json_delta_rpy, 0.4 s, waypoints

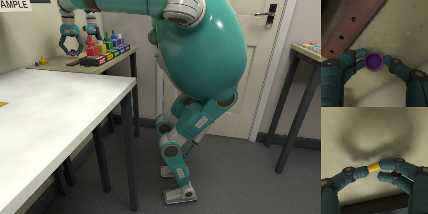R 504 -408 816, 0 0 -100, -53 -85 0, 14, tips 0 -18 129, 12 14 131, -12 12 130. L 581 -203 839, 12 -16 -98, 93 36 5, 29, tips 0 24 146, 12 -21 147, -12 -23 147. Base. Camera 217 886 1056, -9 -88 -46, -100 10 1

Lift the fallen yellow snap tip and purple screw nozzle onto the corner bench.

{"right": {"position": {"x": 0.1, "y": 0.0, "z": -7.3}, "grip": 0.09, "thumb": {"thumb_x": 0.0, "thumb_y": 1.0, "thumb_z": -1.1}, "index": {"index_x": 0.0, "index_y": -2.2, "index_z": -0.9}, "middle": {"middle_x": 0.0, "middle_y": 0.1, "middle_z": -0.1}}, "left": {"position": {"x": 1.2, "y": -1.0, "z": -8.7}, "rotation": {"roll": 2.1, "pitch": 1.3, "yaw": 0.0}, "grip": 0.21, "thumb": {"thumb_x": 0.0, "thumb_y": -2.0, "thumb_z": -0.7}, "index": {"index_x": 0.0, "index_y": -0.1, "index_z": 0.0}, "middle": {"middle_x": 0.0, "middle_y": 1.4, "middle_z": -0.3}}, "base": {"forward": -0.2, "left": 0.0, "turn_left": 0.0}}
